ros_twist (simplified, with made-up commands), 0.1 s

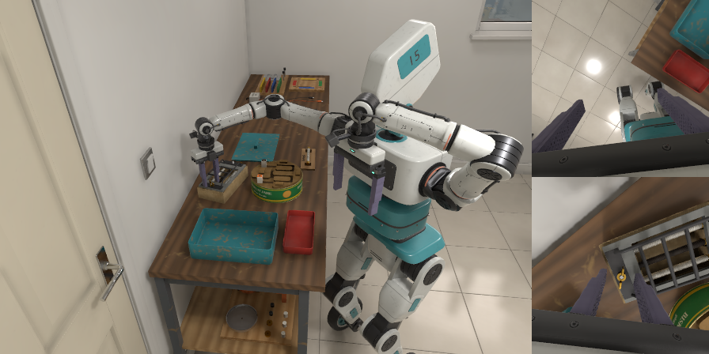R 475 -578 92, 0 0 -100, -100 -10 0, 48. L 345 141 387, 0 0 -100, 0 -100 0, 128. Base. Camera 986 769 1025, -42 -72 -54, -85 52 -3

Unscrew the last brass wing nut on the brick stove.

right_twist: {linear: {x: 0.056, y: -0.060, z: 0.001}, angular: {x: 0.00, y: 0.00, z: 0.00}}
right_gripper: {position: 0.048}
left_twist: {linear: {x: 0.000, y: 0.000, z: 0.000}, angular: {x: 0.00, y: 0.00, z: 0.00}}
left_gripper: {position: 0.128}
cmd_vel: {linear: {x: 0.000, y: 0.000}, angular: {z: 0.00}}
